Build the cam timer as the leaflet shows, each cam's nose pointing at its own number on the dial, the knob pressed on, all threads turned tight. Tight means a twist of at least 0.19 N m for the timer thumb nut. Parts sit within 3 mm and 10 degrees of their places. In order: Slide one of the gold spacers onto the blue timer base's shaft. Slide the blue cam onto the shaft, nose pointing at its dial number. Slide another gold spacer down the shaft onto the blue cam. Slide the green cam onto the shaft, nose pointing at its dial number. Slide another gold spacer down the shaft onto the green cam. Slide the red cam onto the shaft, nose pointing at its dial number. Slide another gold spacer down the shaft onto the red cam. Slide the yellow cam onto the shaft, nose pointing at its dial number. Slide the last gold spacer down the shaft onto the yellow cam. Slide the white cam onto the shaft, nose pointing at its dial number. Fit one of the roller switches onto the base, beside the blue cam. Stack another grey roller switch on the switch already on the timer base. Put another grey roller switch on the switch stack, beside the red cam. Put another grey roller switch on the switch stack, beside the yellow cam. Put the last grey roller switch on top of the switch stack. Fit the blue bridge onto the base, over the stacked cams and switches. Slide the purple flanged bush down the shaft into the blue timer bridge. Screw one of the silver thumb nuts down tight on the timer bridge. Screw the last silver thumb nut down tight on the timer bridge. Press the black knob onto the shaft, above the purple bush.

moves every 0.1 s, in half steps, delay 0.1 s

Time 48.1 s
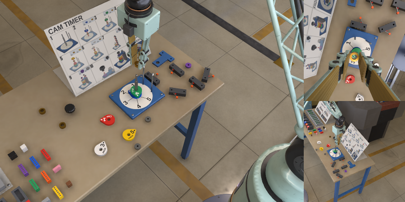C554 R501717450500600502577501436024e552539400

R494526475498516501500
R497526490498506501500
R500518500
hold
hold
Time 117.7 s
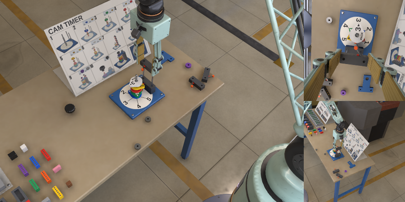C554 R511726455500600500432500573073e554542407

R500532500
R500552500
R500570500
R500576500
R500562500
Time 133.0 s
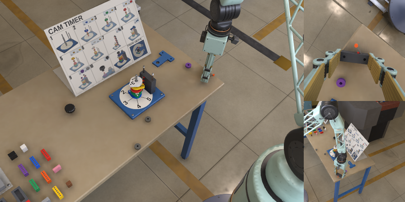C554 R578757478500600500469500405073e587559447

R434448476499558498500
R425454475498564501500
R423460475498568501500
R423462475499568502500
R423460475499568502500
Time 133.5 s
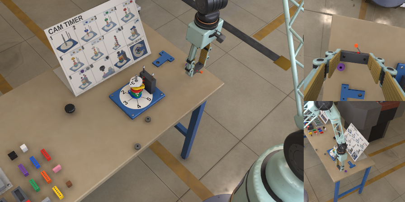C554 R562745472501600501426502433073e577550433

R423462475497568503500
R423462475497566505500
R423462474499566504500
R423462475499568502500
R423460475499568502500
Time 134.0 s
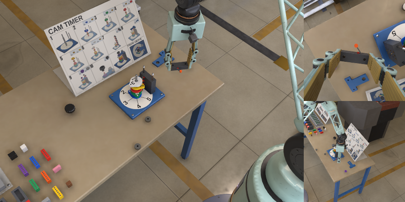C554 R542734466501600501401501489073e568544420

R425462475499568502500
R425462475499568504500
R423464475499566502500
R428468476497564503500
R440484481497552503500
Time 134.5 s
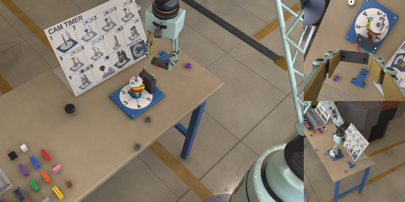C554 R522724459501600501413500550073e560540408

R456502486499538502500
R475520493499522504500
R491526497
R500518500
hold
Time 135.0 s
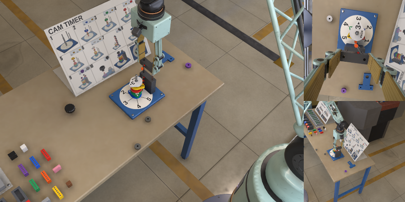C554 R511725456500600500432500573073e555542407

R502500499500500500500
hold
R500502500
R500506500
R500514500
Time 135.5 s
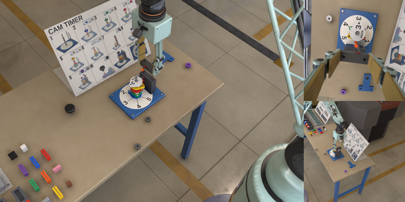C554 R512726456500600500432500573073e555542408

R500522500
R500528500
R500538500
R500544500
R500542500
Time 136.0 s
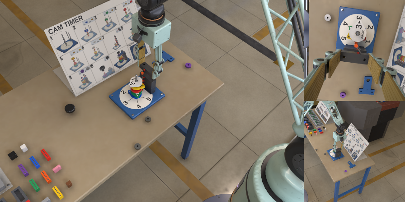C554 R512732456500600500432500573072e552546411

R500522500
R500506500
R500502500
hold
hold
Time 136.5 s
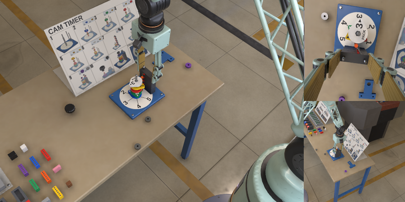C554 R512738456500600500432500573073e549549414

R500500500500500500511
hold
hold
hold
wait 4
R500482500
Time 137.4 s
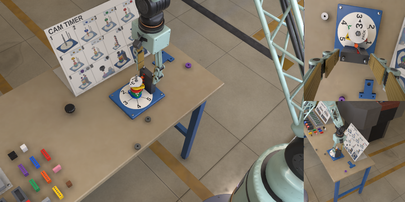C554 R512738456500600500432500573084e549549414

R501462502
R505432509
R508418520
R518434538
R526470559499498498506
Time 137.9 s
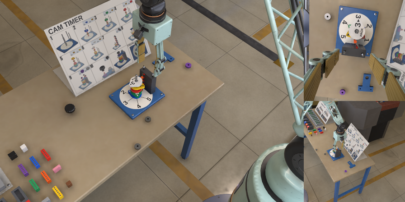C554 R513725458499600501432499573084e555542408

R536518583
R545548599499496498500
R548566609500496500500
R549570611
R549568606504498499500
